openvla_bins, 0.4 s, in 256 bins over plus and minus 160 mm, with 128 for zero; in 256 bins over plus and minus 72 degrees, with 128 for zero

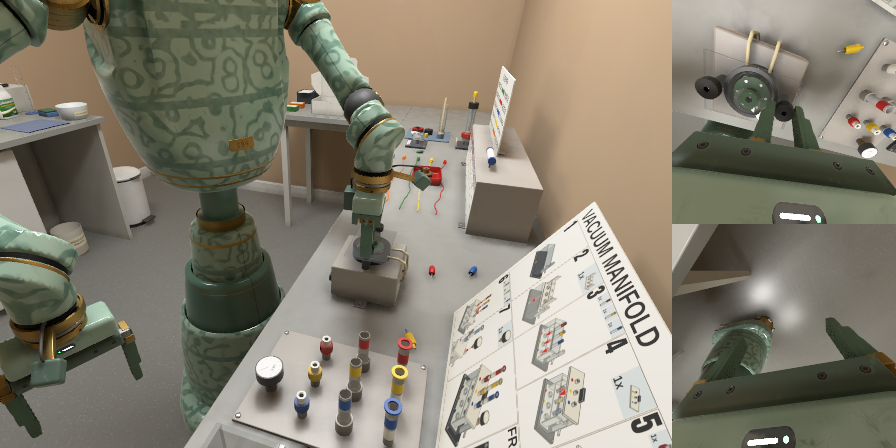R -334 231 492, -2 88 48, -71 33 -62, 110. L 58 41 681, -2 87 48, -21 47 -86, 25. Base. Camera 1282, 2 -88 -48

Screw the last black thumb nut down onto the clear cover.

128 128 128 128 128 128 255 127 129 127 126 208 172 44 128 128 128
